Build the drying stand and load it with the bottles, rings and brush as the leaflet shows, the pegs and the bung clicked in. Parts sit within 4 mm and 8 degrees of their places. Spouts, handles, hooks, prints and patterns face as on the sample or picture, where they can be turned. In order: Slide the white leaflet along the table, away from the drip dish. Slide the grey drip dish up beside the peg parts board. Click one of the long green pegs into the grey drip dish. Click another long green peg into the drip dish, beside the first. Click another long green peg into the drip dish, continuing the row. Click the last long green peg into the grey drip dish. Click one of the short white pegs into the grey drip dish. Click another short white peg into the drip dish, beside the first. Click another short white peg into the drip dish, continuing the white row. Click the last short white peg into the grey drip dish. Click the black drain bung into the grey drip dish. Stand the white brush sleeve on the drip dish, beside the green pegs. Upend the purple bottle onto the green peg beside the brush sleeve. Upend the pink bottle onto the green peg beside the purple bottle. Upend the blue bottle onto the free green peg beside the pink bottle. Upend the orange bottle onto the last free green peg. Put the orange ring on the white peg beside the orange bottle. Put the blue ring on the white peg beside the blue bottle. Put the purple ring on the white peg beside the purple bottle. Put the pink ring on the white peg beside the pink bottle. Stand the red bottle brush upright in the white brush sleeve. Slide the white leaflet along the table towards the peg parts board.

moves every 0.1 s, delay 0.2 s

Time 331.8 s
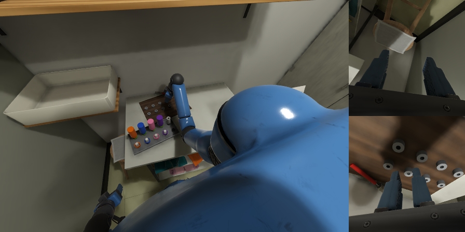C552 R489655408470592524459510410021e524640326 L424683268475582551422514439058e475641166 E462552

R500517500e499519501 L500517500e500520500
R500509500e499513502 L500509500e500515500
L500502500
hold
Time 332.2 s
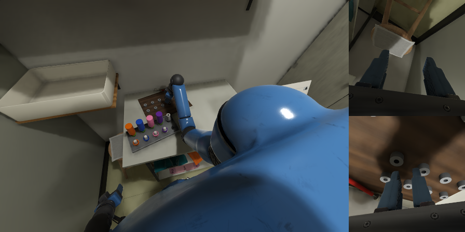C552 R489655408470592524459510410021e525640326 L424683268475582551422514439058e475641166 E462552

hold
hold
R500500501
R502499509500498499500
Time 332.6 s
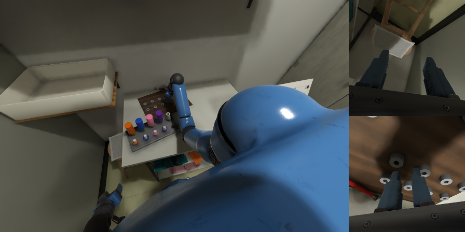C552 R489654408470592524459510410021e524639326 L424682268475582551422514439058e475641166 E462552

R504497518500496499500
R507495529500495498500
R510495537500494497500
R510494542500493497500
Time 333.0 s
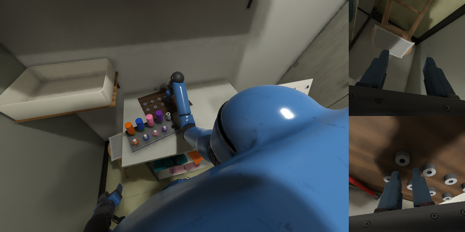C552 R490654412470593523461511408021e524637330 L424682268475582551422514439058e475641166 E462552

R510493543500492498500
R511493541500492498500
R509495537501494498500
R506498529501495498500
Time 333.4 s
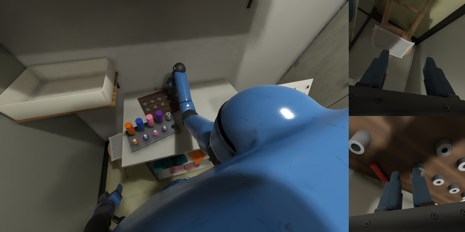C552 R494651430472594519472511405021e525624345 L424682268475582551422514439058e475641166 E462552

R503502519500496499500
R500507512
R498510507501499500500
hold
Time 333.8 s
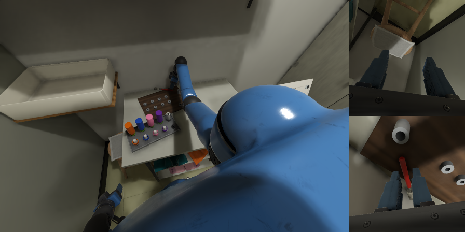C552 R497651443472595517481512403021e525609355 L424682268475582551422514439058e475641166 E462552

R499502500
hold
hold
R499505500500501499500
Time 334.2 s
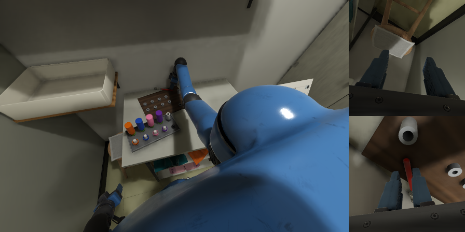C552 R496653445472595517481512403021e525607356 L424682268475582551422514439058e475641166 E462552

R497512501
R495515502500501500500
R496514502
R497512502
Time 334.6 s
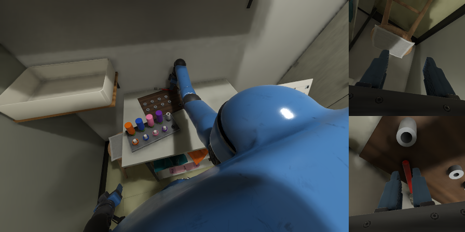C552 R496656445473595517481512403021e524607356 L424682268475582551422514439058e475641166 E462552

R497509502
R498504501
hold
R500500500500500500479
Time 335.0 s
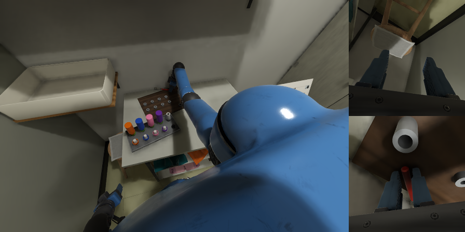C552 R494662446473595517480512403021e524606357 L424682268475582551422514439058e475641166 E462552

hold
hold
hold
hold
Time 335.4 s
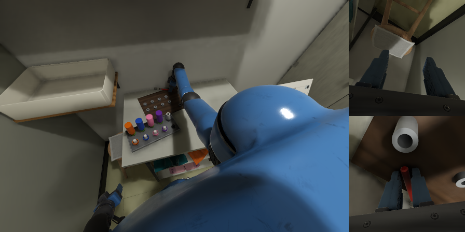C552 R494662446473595517480512403013e524606357 L424682268475582551422514439058e475641166 E462552

hold
R501494496
R501488491
R501484487
R501483485
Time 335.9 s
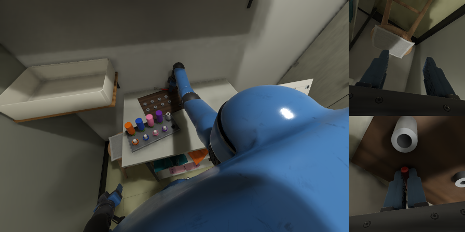C552 R494661445473595518480512403010e524607356 L424682268475582551422514439058e475641166 E462552

R501483485
R501485488
R500491493
hold
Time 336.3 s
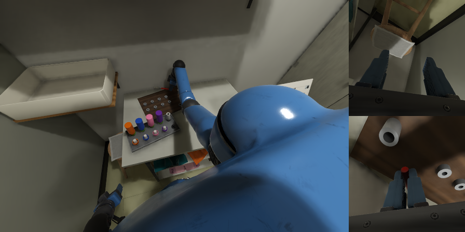C552 R495654439473595518480513403010e524615351 L424682268475582551422514439058e475641166 E462552

R500500500
hold
hold
hold
R500498492500499503500 L503492507500503498500
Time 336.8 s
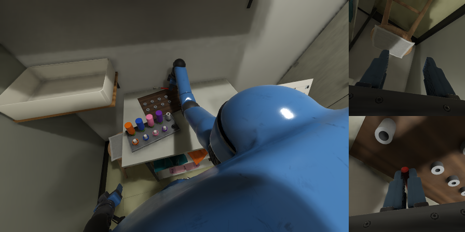C552 R495652437473595517480512403010e524616351 L424682268475582551422514439058e475641166 E462552

R499496481501498507500 L506484514501506495500
R499494469501498511500 L506479516501508492500
R498491459501497514500 L505475516501511489480
R498490453502496516500 L504471517502512487500
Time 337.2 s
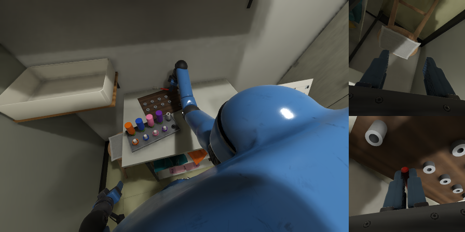C552 R495650431466592518481512403010e526620347 L426678272482583553419519444058e474643170 E462552

R498490450502495518500 L504469518503511486500
R498489450502495518500 L507465523504510487500
R498489450502496518500 L511462528505509488500
R499488450502496518500 L514462532506508490500
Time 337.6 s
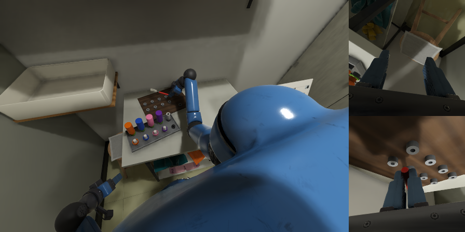C552 R494646411444580519484511402010e532636332 L428664280508582557416537459053e470651188 E462552

R499488450503496518500 L517462534506507492500
R499488450503496518500 L519463536507506494500
R499488450503496518500 L519463537508506496500
R499487450503496518500 L520464536508507497500
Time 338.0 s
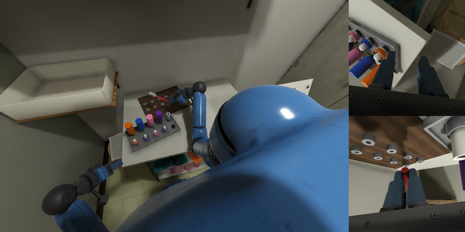C552 R494641388424562519486512402010e537647313 L435647294525574562418551473038e456655205 E462552

R500487451503497518500 L520465536509507498500
R500488455503497516500 L521466537511508500500
R500490461503498514500 L522466537512509501500
R500493471502498511500 L522467538511509502500
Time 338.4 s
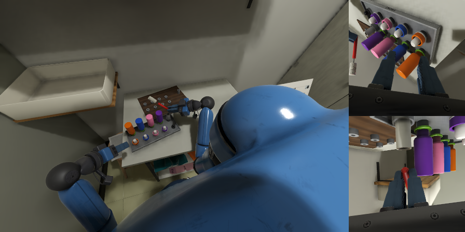C552 R494635366410539517487513402010e539654291 L444632311535565568418556489038e447654222 E462552

R501495481502499508500 L523469539511508502500
R500497491 L524471539509508502500
L524473539507509501500
R500500500 L524473540506509499500
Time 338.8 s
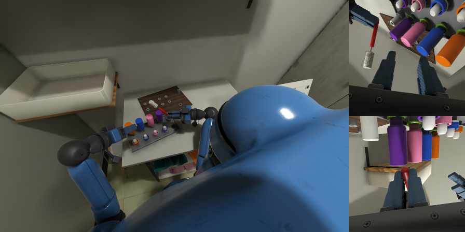C552 R494632355405525517487515402010e538655276 L454617328543554572416554509038e444650238 E462552

L524474539505508499500
L522475535505507498500
L518478530505506497500
L512482522504505498500
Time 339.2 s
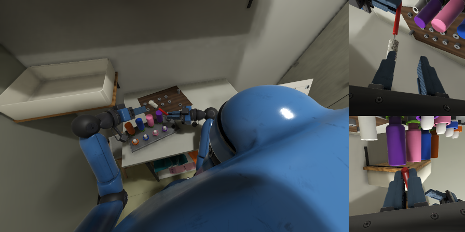C552 R494632355405525517487515402010e537655275 L465605345552548570419553524038e443642255 E462552

L507487514503503498500
L503493507502501499500
hold
hold
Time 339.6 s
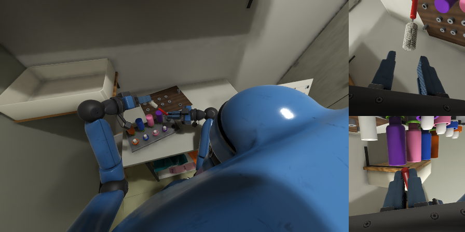C552 R494632355405525517487515402010e537655275 L470598354559543569422554532038e444636265 E462552

hold
L500500500
hold
L500501500
hold
L500500500
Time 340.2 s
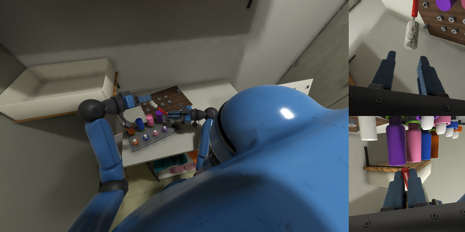C552 R494632355405525517487515402010e537655276 L470598354558542569422554532038e444636265 E462552

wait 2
L503506498501499498500
L507513497502499497500
L510516498
L511515500
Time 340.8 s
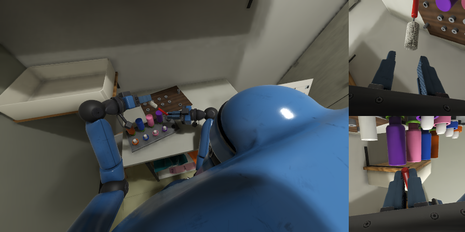C552 R494632355405525517487515402010e537655275 L471600354558541570423555532038e444637263 E462552

L510513501
L508510501
L504506500
hold
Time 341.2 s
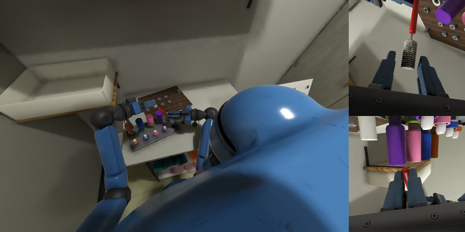C552 R494632355405525517487515402010e537655276 L475606354559540571423555533038e447641258 E462552

hold
L500499500500500500476
hold
hold
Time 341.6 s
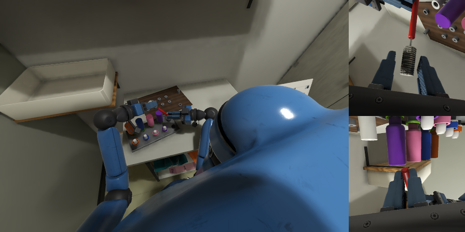C552 R494632355405525517487515402010e537655276 L476608354559540571423555533038e448642257 E462552

hold
hold
hold
hold
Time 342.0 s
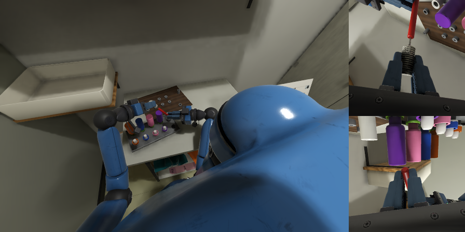C552 R494632355405525517487515402010e537655276 L476608354559540571423555532020e448642257 E462552

L501500499500500500492
hold
hold
L500500500
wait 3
R500500500500500500518
hold
hold
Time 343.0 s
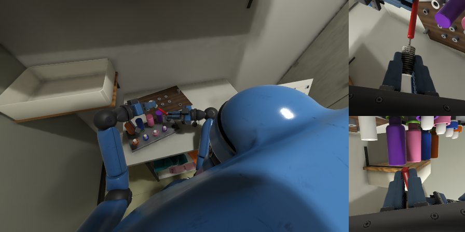C552 R494632355405525517487515402010e537655276 L476608354558540571423555532020e448642257 E462552

hold
hold
hold
R505498499
R513496497
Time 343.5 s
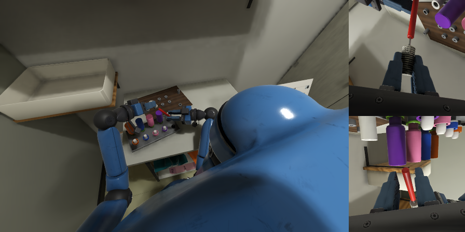C552 R494632355405525517487515402028e537655276 L476608354559540571423555532020e448642257 E462552

R520495497 L502499501501500502500
R523495499 L505499504501500505500
R521498505500501499500 L509498508500501509500
R517503514500502498500 L512498511500502512500
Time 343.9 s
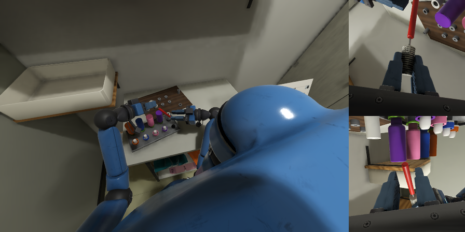C552 R500631354405525517487515402028e538655277 L477608355558541571422553533020e448642258 E462552

R516508525501504497500 L514498513501502515500
R518512534501505496500 L515498514501502516500
R519512536501505496500 L515497514501502517500
R518511533502505496500 L516497515500503517500
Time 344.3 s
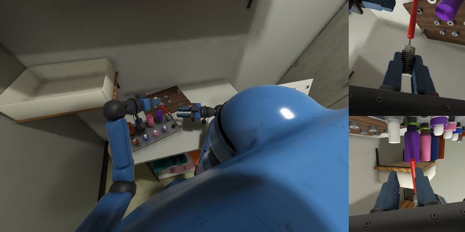C552 R508633362406528521483516403028e540655282 L482607360551551570414537536020e452637264 E462552

R515509527502505496500 L516497514500503516500
R511506519501504497500 L514497512500503515500
R506504511 L511498510499503513500
R502501505500501499500 L509500508499503511500
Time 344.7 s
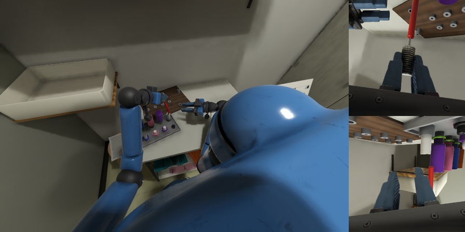C552 R516638376410533528478520405028e543654291 L489606366539562568409514540020e459630272 E462552

L506504506500502508500
L503509503500501505500
L501508501
L500504500
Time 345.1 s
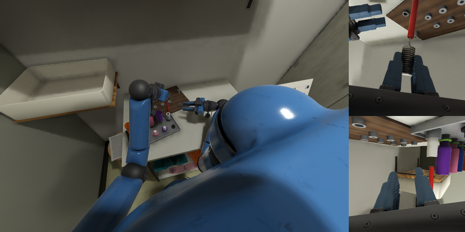C552 R517638378411534529476520405028e544653294 L493607370532568566410501543020e464625277 E462552

hold
hold
L500508500
L500516500
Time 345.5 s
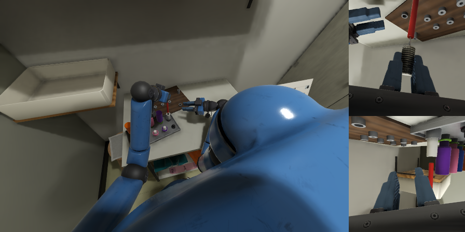C552 R517638378411534529476520405028e544653293 L493609370532569566410500543020e465625276 E462552

L500521500
L500522500
L500523499
L500522499
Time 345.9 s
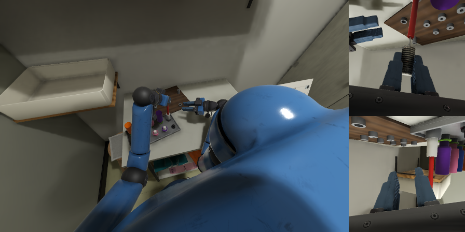C552 R517638378411534529476520405028e544653293 L493616370532569565410500543020e464628273 E462552

L500519500
L500515500500500500514
L500508500
hold
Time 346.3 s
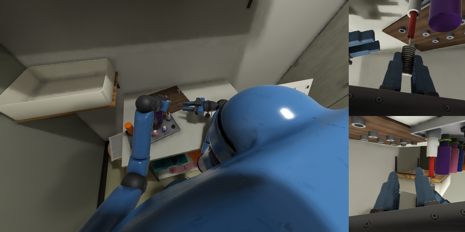C552 R517638378411534529476520405028e544653293 L493626370532569565410500544020e463633269 E462552

hold
hold
hold
hold
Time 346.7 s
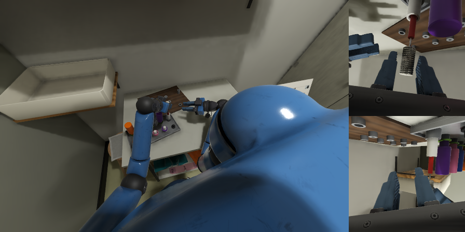C552 R517638378411534529476520405028e544653293 L493627370532569566410500544034e463634268 E462552

hold
hold
hold
L500490500
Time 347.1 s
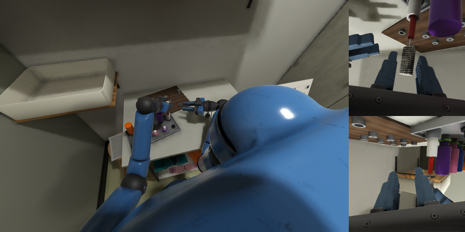C552 R517638378411534529476520405028e544653293 L493627370532569566410500543034e463634268 E462552

L500480500
L500473500
L500471499
L500474501500501498500
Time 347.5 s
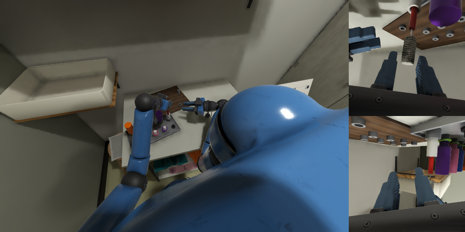C552 R517638378411534529476520405028e544653293 L493621370532569566410500544034e464632270 E462552

L501480502499503496511
L502485505498505493500
L503487508498507489500
L503489510497508487500
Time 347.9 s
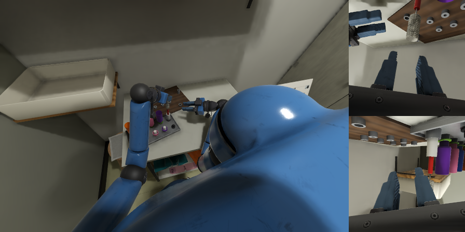C552 R517638378411534529476520405028e544653293 L493611371537568564411504546034e463627275 E462552

L503488511497509486500
L504487511498509485500
L504486511498509485500
L503486511498509485500
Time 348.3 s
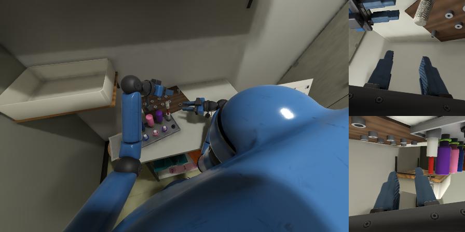C552 R517638378411534529476520405028e544653293 L495605375557561555421524556045e458621281 E462552

L503486511499508485500
L502488509499507486500
L501489508499506488500
L501491506500504491500
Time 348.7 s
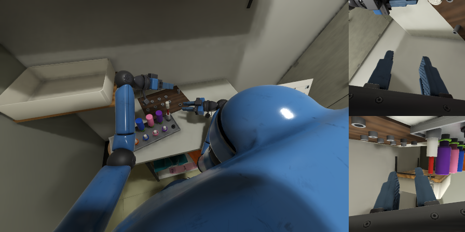C552 R517638378411534529476520405028e544653293 L496599380576547545436542565045e453615285 E462552

L501494504500503494500
L500497502500502497500
hold
hold
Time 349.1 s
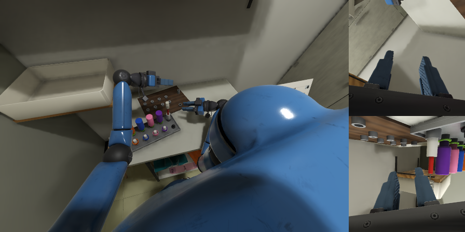C552 R517638378411534529476520405028e544653293 L497596383584537539446549568045e450611288 E462552

hold
hold
L501500499
hold
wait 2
